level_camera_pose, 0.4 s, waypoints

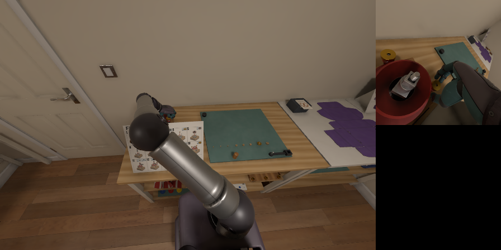R -129 603 573, 1 100 0, 82 -1 57, 34, tips 14 22 124, 24 73 125, 6 70 125, -10 40 60, -22 41 54. Base. Camera 759, 0 76 65, 100 0 0
R468651393501600500582499557034t500500500i500500500m500500500r500500500l500500500 B500500500

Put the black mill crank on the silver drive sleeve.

R473643394501600500585499553044t500494500i500504500m500507500r500500503l501498504
